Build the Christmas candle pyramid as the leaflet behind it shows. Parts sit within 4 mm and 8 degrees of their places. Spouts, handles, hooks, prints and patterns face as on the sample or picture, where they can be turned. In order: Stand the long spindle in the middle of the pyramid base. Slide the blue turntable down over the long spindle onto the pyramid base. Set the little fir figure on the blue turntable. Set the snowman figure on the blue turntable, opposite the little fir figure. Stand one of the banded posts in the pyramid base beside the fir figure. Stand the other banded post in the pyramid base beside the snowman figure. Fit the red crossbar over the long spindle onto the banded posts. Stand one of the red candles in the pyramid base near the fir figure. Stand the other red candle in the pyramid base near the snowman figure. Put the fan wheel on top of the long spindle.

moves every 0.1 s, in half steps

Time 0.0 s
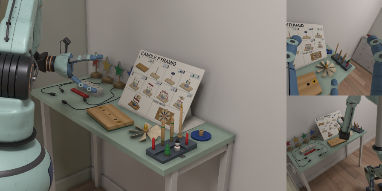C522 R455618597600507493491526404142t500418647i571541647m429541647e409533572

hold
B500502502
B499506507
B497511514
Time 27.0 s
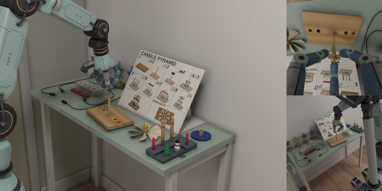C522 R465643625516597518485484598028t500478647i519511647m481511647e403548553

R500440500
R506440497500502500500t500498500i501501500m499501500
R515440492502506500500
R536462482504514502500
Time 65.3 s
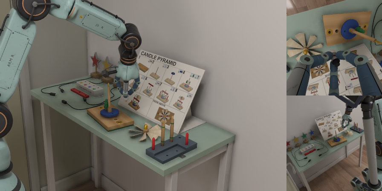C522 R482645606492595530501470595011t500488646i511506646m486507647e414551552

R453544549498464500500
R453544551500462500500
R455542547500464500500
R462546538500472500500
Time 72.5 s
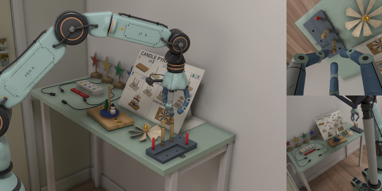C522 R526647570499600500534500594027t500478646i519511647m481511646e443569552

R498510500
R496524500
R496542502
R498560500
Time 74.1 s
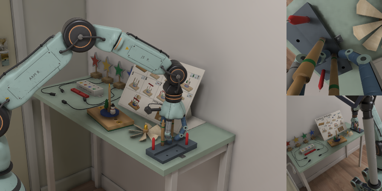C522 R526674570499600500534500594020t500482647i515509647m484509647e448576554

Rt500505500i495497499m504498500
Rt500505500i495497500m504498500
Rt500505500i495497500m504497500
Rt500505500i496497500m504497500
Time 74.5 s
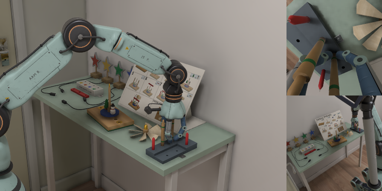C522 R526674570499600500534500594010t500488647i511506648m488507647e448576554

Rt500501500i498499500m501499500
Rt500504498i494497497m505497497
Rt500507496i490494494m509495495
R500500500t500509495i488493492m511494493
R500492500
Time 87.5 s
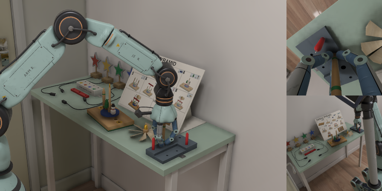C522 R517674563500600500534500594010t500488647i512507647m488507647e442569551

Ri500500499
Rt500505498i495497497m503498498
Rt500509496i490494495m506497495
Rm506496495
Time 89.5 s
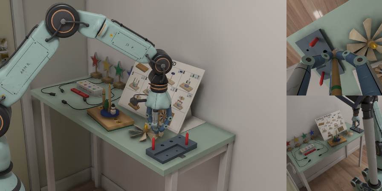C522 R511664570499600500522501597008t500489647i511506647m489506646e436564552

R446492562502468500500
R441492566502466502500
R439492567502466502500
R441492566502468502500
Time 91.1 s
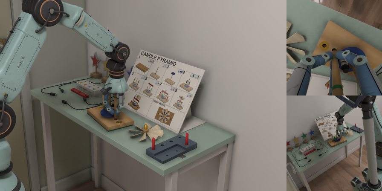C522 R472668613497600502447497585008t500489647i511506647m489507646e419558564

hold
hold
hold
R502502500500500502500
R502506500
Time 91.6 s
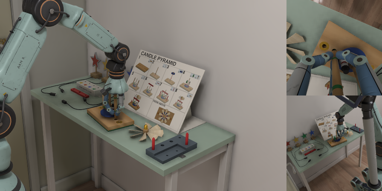C522 R472668613497600502447496585008t500489647i511506647m489507646e419558564

R500508502498500502500
R500510502498500502500
R500510500
R500510498
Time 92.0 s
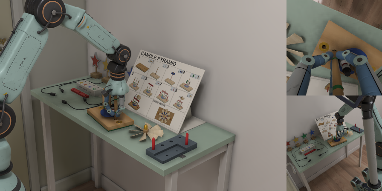C522 R472670613495600502447496585008t500489647i511506647m489507646e420559565

Ri491493495m508495496
Rt500508496i489492493m509495495
Rt500509496i488492493m510494495
hold
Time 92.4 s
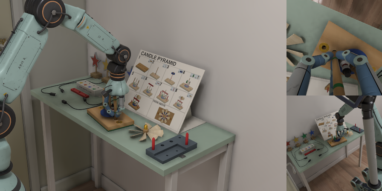C522 R472670613495600502447496585007t500490646i511506647m490507646e421559565

hold
R500504500
R500500500
R500496500
R500494500
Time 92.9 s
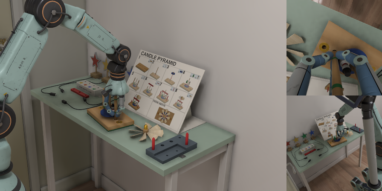C522 R472670613495600501447496585008t500489647i511506647m490506646e420559565

Rt500506497i492494495m507496496
R500498500
hold
Ri491494495
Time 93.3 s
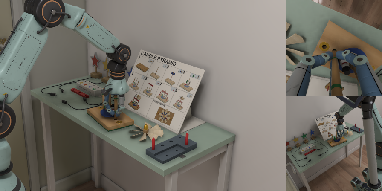C522 R473669613495600501447496585008t500489647i511506647m489506646e420559565

hold
hold
R498502500498500500500
R498502502496500500500
R500504502496498500500
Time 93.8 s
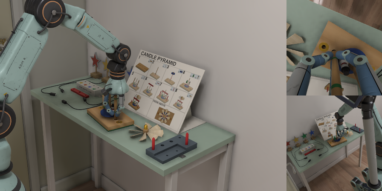C522 R472669614495600500447498585008t500489647i511506647m489506646e420559565

R500508500496500500500
R500508500
R500508502
hold
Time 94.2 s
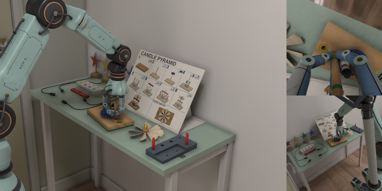C522 R472671614495600498447499585008t500489647i511506647m490506646e421560566

R500504500t501508496i489494494m508495495
Rt501509496i488493494m509494495
Ri488493493
R500504500t501509496
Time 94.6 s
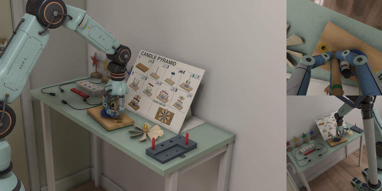C522 R472671614495600498447499585007t500489647i511506647m489506646e421560566

R500508500t501509496
R500514500t501509496
R500520500
R500526500
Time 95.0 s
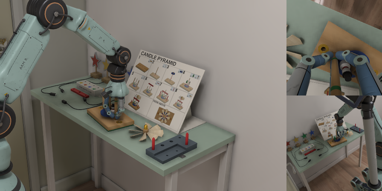C522 R472673613495600498447499585007t500489647i511506646m489506646e422560567

R500530500
R498532500
R498532502
R498536502
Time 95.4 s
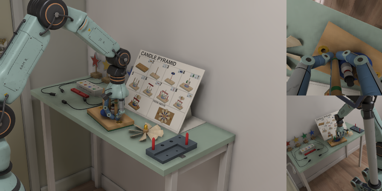C522 R472674613496600498447499585007t500490646i511506646m489507645e422561567

hold
R498536502
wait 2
R500520502500500502500t500504498i494496497m505497497
R500504500500500500500t500501500i499500500m501500500
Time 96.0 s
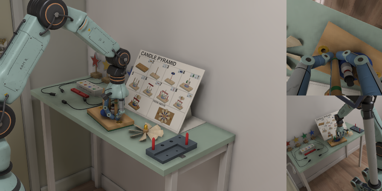C522 R472674613496600498447499585007t500490646i511507646m489507645e422561567

R500492500t500498500i502501500m498501500
R500480500
R500462500
R500448500
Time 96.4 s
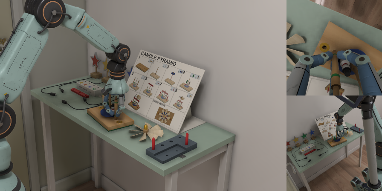C522 R472668613496600498447499585012t500488646i513508646m487508646e420559565

R500440500i499500500
R500440500
R500440500
R500438500t500493500i505503500m495503500
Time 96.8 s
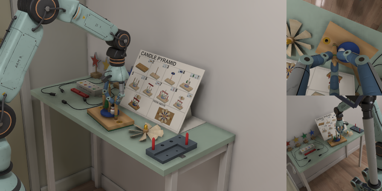C522 R473655613496600499447499585012t500488646i512508646m487508646e416556562

R496436504500496500500t500481499i514508500m485508500
R491434513500490502500t500481500m487507501
R481434528500480502500t500488501
R470436541500472502500
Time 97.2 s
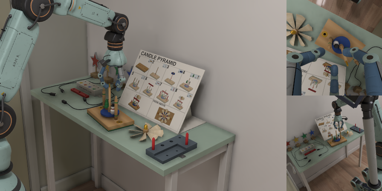C522 R469640618496600498438499578044t500469646i525515646m474515646e413553560

R463438550500466502500i502501500
R463448552500464502500
R463460552500464504500
R461472552500464504500
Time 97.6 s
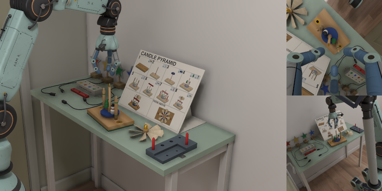C522 R461629629495600497419497559045t500469647i526516646m474515646e411554562

R461488554500464504500
R461500554500464504500
R462510556500464504500
R461518554500464504500
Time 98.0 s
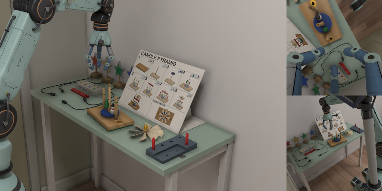C522 R452629641493600495406495534046t500469647i526516646m474515646e411557569

R460526556502464504500
R460532556502464504500
R460536556502464504500
R460538556502464504500
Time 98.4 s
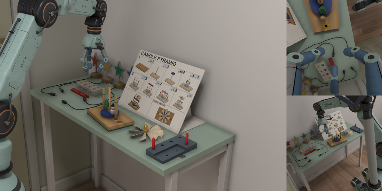C522 R443636654492600494401492507046t500469647i526516646m474515646e412562577

R460538556502464504500
R459536554502466504500
R460538556502464504500
R460538556502464504500
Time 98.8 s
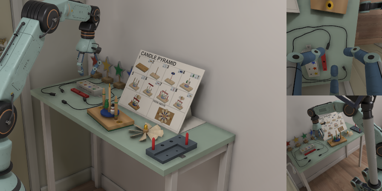C522 R434645666491599493403490479046t500469647i526516646m474515646e411569588

R460538556502466504500
R460538556502466504500
R460538556502464504500
R460538556502464504500
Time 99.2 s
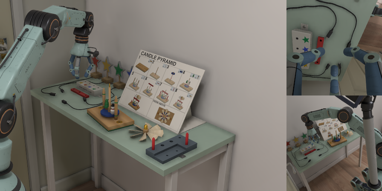C522 R426652677490599491411488457046t500469647i526516646m474515646e409579599

R461538554505466506500
R463538552505468506500
R472540539502474504500
R481544526502484502500
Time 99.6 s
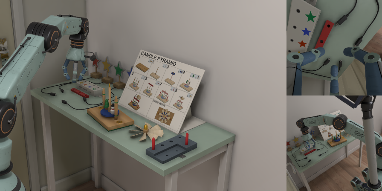C522 R418662688489599491425486435046t500469647i526516646m474515646e406592609

R491536513
R498524504500498500500
R502514500
hold
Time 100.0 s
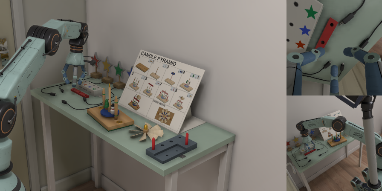C522 R417667689489599491426485434046t500469647i526516646m474515646e406595611

hold
hold
R500510500
R498522500
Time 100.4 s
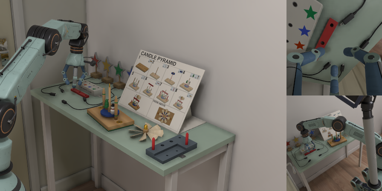C522 R417668689489599491426486434046t500469647i526516646m474515646e406595610

R498534500
R500540500
R500534500
R500524500
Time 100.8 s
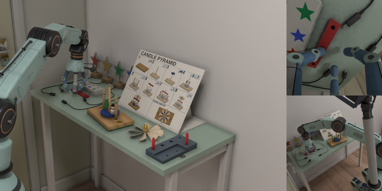C522 R417676689489599490426485434046t500469647i526516646m474515646e406597611

R496514504
R493508507
R489504509
R487504509
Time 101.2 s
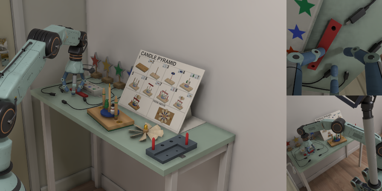C522 R415677691489599491426486434045t500469647i526516646m474515646e405599612

R486502503500500502500
R483502494
R481502488
R480502486
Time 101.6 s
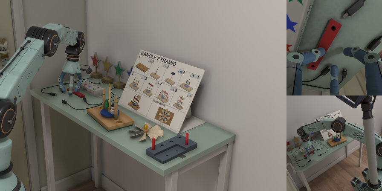C522 R412677689488599491426486434045t500469647i526516646m474515646e404597612

R485502488
R489502489
R493502493
hold
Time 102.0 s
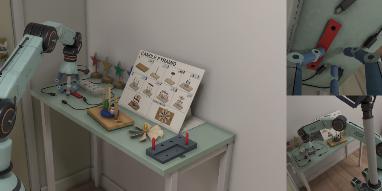C522 R409677688488599491426486434045t500469647i526516646m474515646e403593610

hold
hold
R500494500
R502484500500500500500t500499500
R508468501504500496500
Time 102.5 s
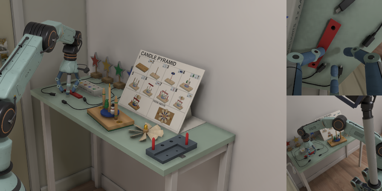C522 R409676688488599491426485434045t500469647i526516646m474515646e403592610

R516460502507500491500
R524466502509500489500t500501500
R528480501511500487500
R522496502509500489500
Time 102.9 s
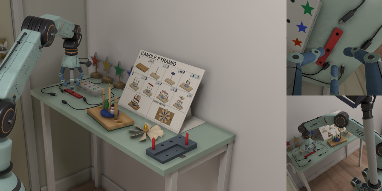C522 R415669688498600499426497433045t500469647i526516646m474515646e403586606

R512504501506500495500
R504506502
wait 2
R500500500
R500502500
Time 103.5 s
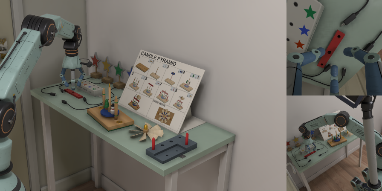C522 R416670688499600500426499433045t500469647i526516646m474515646e403585605

R500510500
R500520500500498498500
R500534500
R500544498
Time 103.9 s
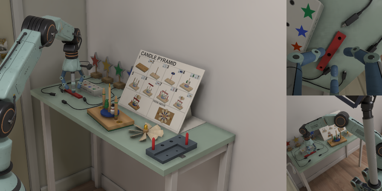C522 R416673688499600500426500433045t500469647i526516646m474515646e404586606

R500538500
R500524500
hold
hold
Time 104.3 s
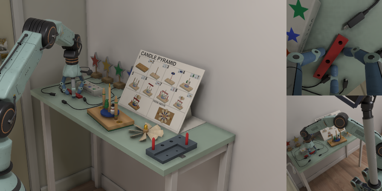C522 R416680688499600500426500433045t500469647i526516646m474515646e404588607

R500502500t500505500i497498500m504498500
hold
Rt500505500m504497500
Rt500505500i497498500m504497500
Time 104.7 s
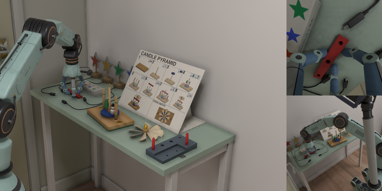C522 R416680688499600500426500433038t500474647i524514646m477514646e404588607

Rt500505500i497498500m504497500
Rt500505500i497498501m504498500
Rt500500499i497498501m504497500
R500504500498500500500i496497500m500500499
